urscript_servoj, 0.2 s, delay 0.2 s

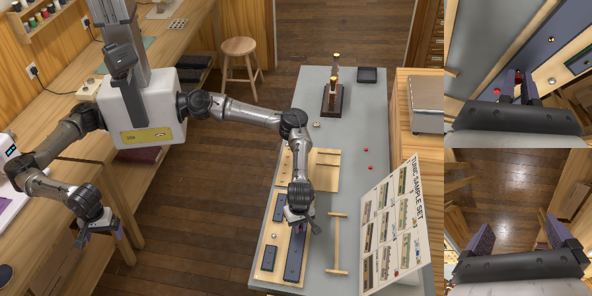R joints 98 21 -87 83 97 -97 62, 576 -71 237, 0 0 -100, 0 -100 0, 94. L joints 55 75 -59 87 82 -86 25, 476 561 59, 0 0 -100, 25 -97 0, 15. Torso joints 238. Base. Camera 1348 426 1243, -74 -8 -66, 1 99 -12
servoj([1.7135, 0.3727, -1.5237, 1.4436, 1.6905, -1.6852, 1.0812]) # right
rq_move(0) # right
servoj([0.9533, 1.3039, -1.0255, 1.5191, 1.4235, -1.5092, 0.4284]) # left
rq_move(214) # left
set_torso([0.238])
set_base([0.000, 0.000, 0.0000])

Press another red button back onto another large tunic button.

servoj([0.9479, 1.3012, -1.0274, 1.5185, 1.4213, -1.5020, 0.4297]) # left
rq_move(233) # left
